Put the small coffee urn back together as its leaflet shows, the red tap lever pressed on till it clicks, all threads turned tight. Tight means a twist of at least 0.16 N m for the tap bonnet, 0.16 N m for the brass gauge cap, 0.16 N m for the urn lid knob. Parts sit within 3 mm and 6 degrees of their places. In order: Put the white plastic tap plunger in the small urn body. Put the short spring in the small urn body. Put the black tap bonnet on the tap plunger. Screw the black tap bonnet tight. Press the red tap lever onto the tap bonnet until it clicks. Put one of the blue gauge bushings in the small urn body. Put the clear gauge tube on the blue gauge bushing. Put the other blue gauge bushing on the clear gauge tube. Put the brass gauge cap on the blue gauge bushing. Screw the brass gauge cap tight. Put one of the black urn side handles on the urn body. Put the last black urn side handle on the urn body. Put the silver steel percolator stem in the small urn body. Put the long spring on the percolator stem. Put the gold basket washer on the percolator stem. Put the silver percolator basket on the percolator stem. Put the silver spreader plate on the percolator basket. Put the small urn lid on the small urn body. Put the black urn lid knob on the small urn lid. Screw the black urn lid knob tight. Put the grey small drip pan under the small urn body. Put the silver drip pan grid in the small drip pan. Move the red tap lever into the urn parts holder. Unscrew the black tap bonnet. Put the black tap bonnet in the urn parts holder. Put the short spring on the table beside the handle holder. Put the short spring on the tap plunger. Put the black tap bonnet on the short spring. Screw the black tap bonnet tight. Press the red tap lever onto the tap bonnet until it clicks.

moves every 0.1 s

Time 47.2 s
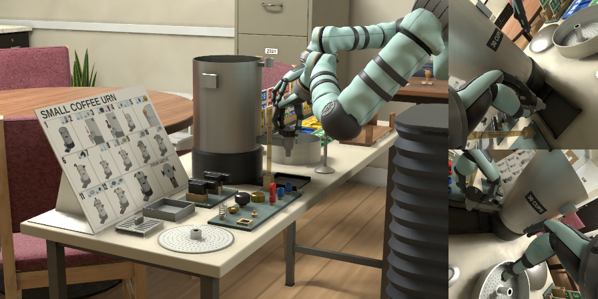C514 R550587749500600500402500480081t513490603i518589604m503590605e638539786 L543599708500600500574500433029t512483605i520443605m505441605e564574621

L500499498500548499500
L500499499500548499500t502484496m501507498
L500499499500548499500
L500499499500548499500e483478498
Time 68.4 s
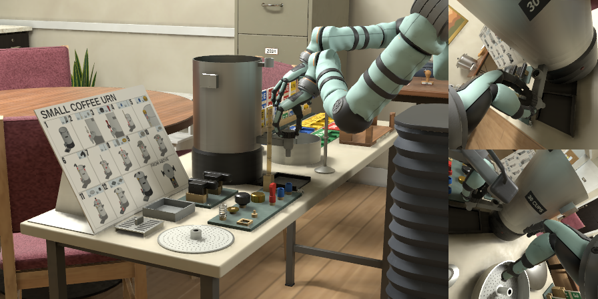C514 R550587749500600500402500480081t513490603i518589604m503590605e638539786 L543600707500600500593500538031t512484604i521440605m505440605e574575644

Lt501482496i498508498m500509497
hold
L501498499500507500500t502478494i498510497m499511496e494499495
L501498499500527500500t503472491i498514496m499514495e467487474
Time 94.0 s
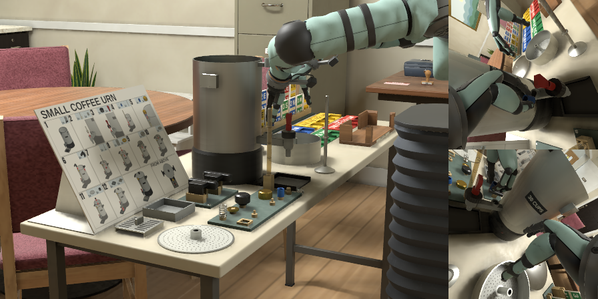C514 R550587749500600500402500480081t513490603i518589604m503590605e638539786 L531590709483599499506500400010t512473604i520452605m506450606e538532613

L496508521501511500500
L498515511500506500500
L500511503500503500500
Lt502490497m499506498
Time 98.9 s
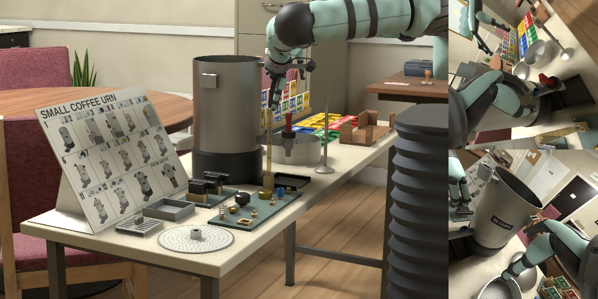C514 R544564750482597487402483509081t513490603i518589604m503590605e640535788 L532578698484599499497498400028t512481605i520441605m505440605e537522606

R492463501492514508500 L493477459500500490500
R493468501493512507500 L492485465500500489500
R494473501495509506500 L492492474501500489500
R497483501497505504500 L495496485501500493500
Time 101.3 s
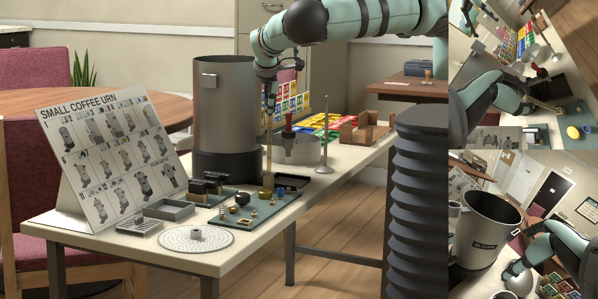C514 R540551750469593481407475528081t513490603i518589604m503590605e638532789 L529580685500600500497500400020t513476605i520444605m505444606e540519592

Lt500495500i500504501m500506500
Lt500495500i500505500m500506500
Lt500495500i500507500m500506500
Lt500495500i500507500m500506500
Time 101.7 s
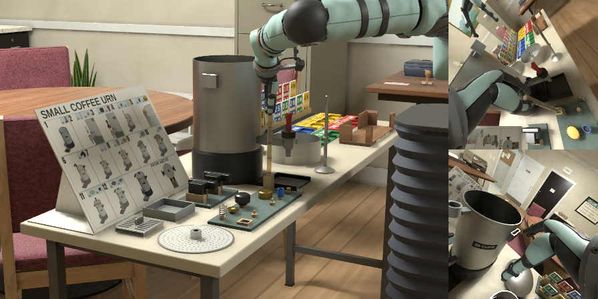C514 R540551750469593481407475528081t513490603i518589604m503590605e638532789 L529580685500600500497500400008t513471605i520449606m505451606e540519592

Lt500498500i500507500m500502500
Lt500500499i500506499m500500499
Lt500494498i499503498m500503498
Lt501491497m500504498
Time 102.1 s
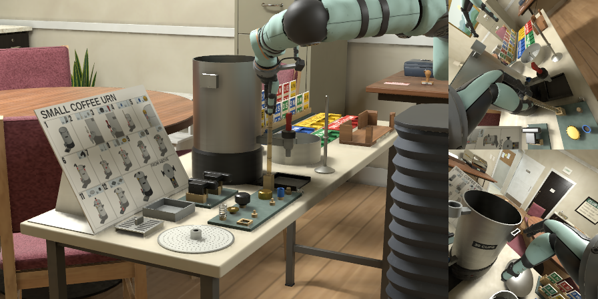C514 R540551750469593481407475528081t513490603i518589604m503590605e638532789 L529580685500600500497500400006t512472605i521454606m505452605e540519592

Lt501492498i499501499
hold
Li499503499
Li499504499
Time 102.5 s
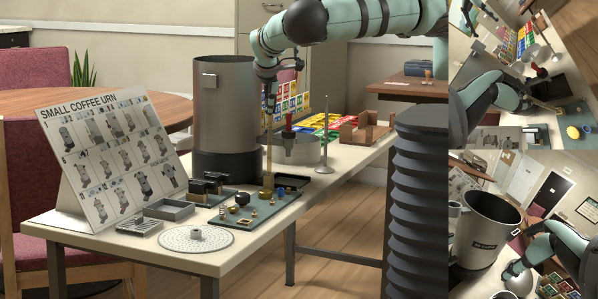C514 R540551750469593481407475528081t513490603i518589604m503590605e638532789 L529580685500600500497500400005t513470605i521452606m505453605e540519592

hold
L501496500
L501486500
L501474500
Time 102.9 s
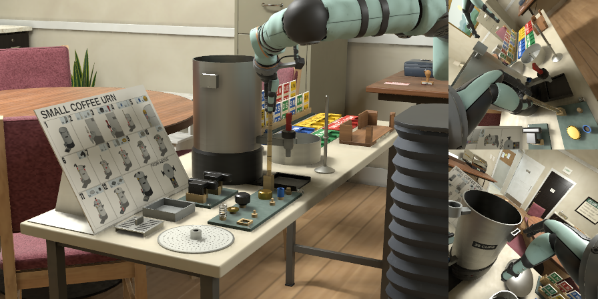C514 R540551750469593481407475528081t513490603i518589604m503590605e638532789 L529577685500600500497500400005t513470605i521453606m505453605e540518591

L502465500
L502459502
L503454506
L505452510
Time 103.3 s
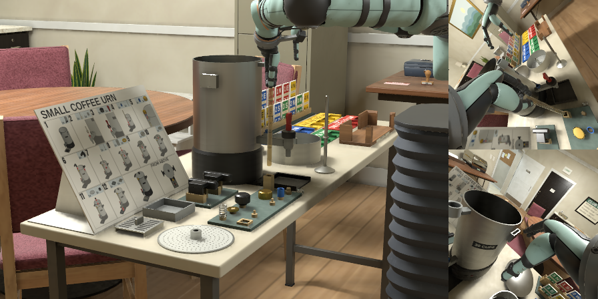C514 R540551750469593481407475528081t513490603i518589604m503590605e638532789 L530560686500600500497500400005t513470605i521453606m505453605e540510591

L506451513
Re498500499 L506451515e498475516
L506451515
L506451514
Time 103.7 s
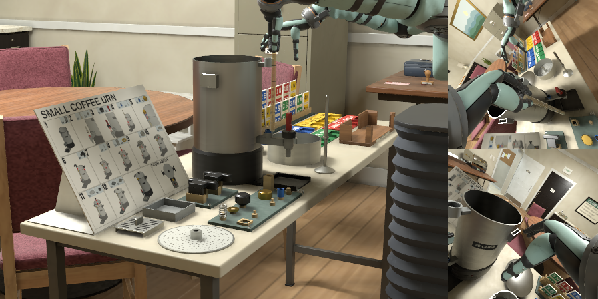C514 R540551750469593481407475528081t513490603i518589604m503590605e638532789 L532539692500600500497500400005t513470605i521453606m505453605e540499597

L506451514
L506451514
L506451514
L505451516
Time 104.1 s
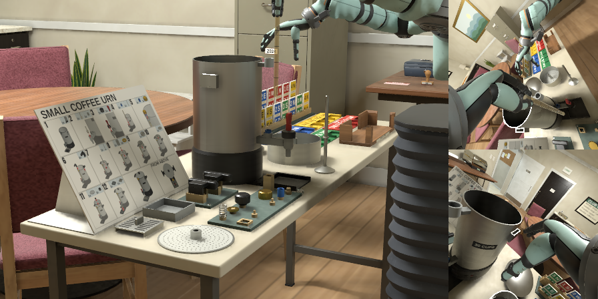C514 R540551750469593481407475528081t513490603i518589604m503590605e638532789 L534517699500600500497500400005t513470605i521453606m505453605e540489605

L503452517
L500453519
L495457523t501492498
L492464526
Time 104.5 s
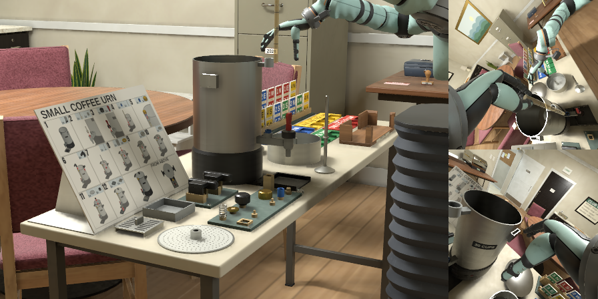C514 R540551750469593482407475528081t513490603i518589604m503590605e638532789 L533497708500600500497500400005t513470605i521453606m505453605e543480618

L492485520i499505499
L493504511i499505498
L496506503
L499502499t501494498i499504498m500503499
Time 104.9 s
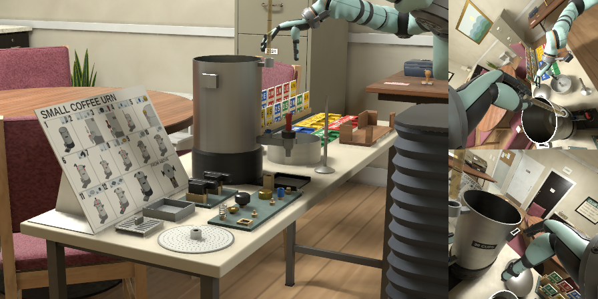C514 R540551750469593481407475528081t513490603i518589604m503590605e638532789 L530495715500600500497500400004t513470605i521453606m505453605e543479626

Li499503499
hold
hold
L500501500
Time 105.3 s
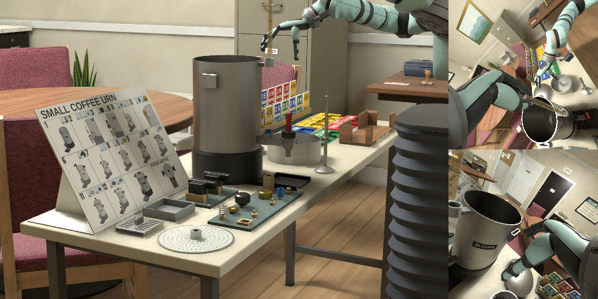C514 R540551750469593481407475528081t513490603i518589604m503590605e638532789 L530495714500600500497500400005t513470605i521452606m505453606e543479625

L498502500
hold
hold
hold
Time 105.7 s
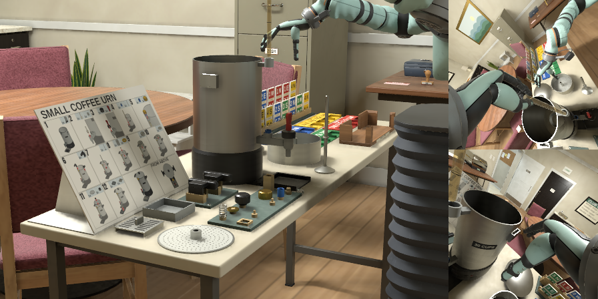C514 R540551750469593481407475528081t513490603i518589604m503590605e638532789 L529496715500600500497500400005t513470605i521452606m505453606e543480626

R501498499
L502499499
L503499498502500501500
L505498497503500502500
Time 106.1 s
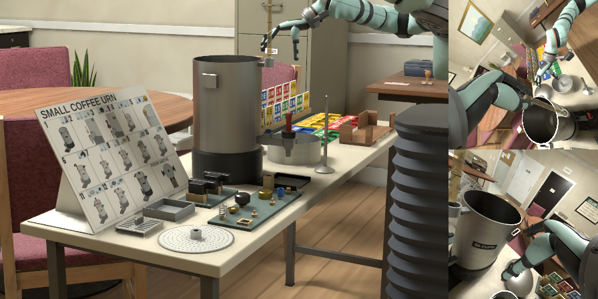C514 R540551750469593481407475528081t513490603i518589604m503590605e638532789 L530496714499600502497502400005t513470605i521452606m505453606e543480625

L504498497502500501500
hold
hold
hold
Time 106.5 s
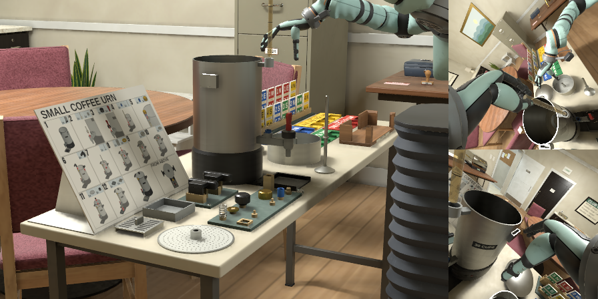C514 R540551750469593481407475528081t513490603i518589604m503590605e638532789 L530496714498600503497503400005t513470605i521452606m505453606e542480623

L501502500e500500501
L500506500e500500500
L500509499e498504499
L501512499
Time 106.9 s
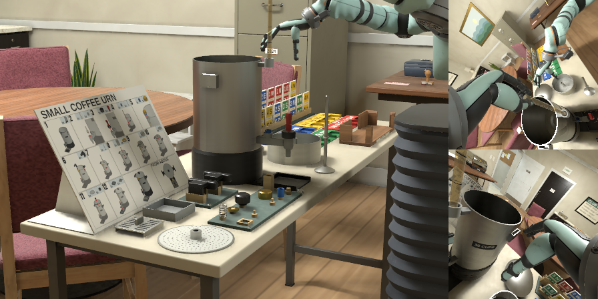C514 R540551750469593481407475528081t513490603i518589604m503590605e638532789 L530500714498600503497503400005t513470605i521452606m505453606e542481623

L501522499
L501533499
L500539499
L500542498
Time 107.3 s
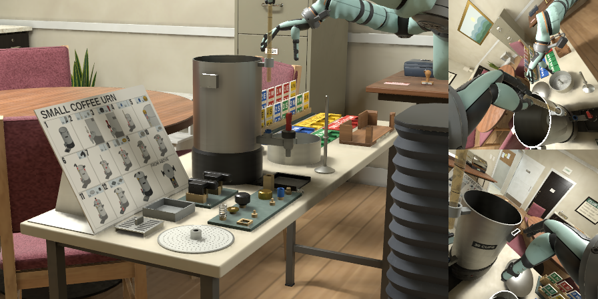C514 R540551750469593481407475528081t513490603i518589604m503590605e638532788 L530516714498600503497503400005t513470605i521452606m505453606e540487620

L501543498
L502542499
L502542499
L502540499
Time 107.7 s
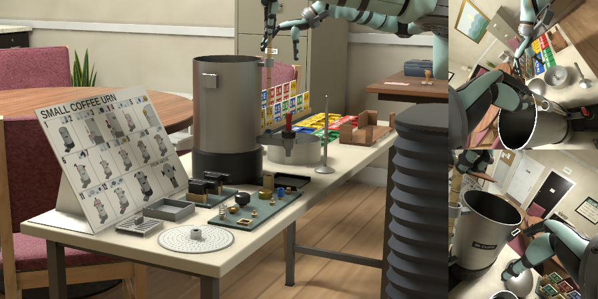C514 R540551750469593481407475528081t513490603i518589604m503590605e638532789 L530535714498600503497503400005t513470605i521452606m505453606e537498617

L501533499e497517500
L501524499e498512501
L501512499e499508501
Le500501501
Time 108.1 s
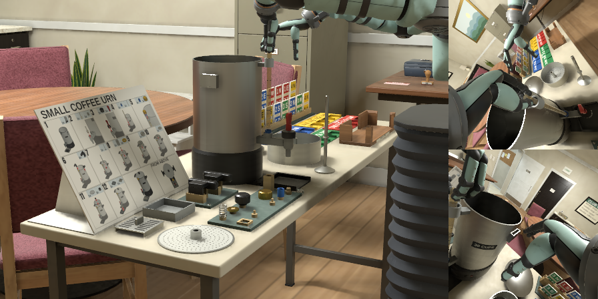C514 R540551750469593481407475528081t513490603i518589604m503590605e638532789 L530544714498600503497503400005t513470605i521452606m505453606e536503617

hold
hold
L501500499
L500502500501500501500
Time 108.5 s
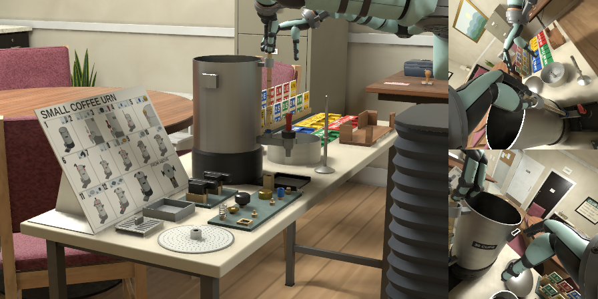C514 R540551750469593481407475528081t513490603i518589604m503590605e638532789 L530545714498600503497503400005t513470605i521452606m505453606e536503617

L501504500
L502504499
L501505498
L501506499i499505498
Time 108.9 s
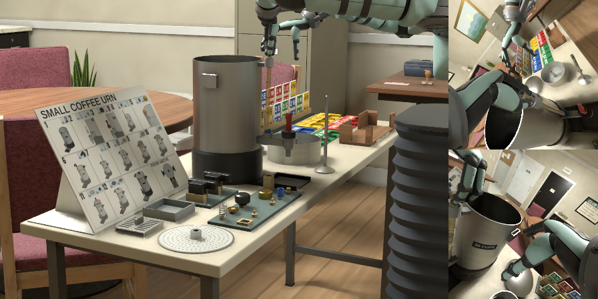C514 R540551750469593481407475528081t513490603i518589604m503590605e638532789 L530547714497600504497504400004t513469604i521452606m505454605e536504616

L500505499t501493498
L500503499t501492498i498505498
hold
hold
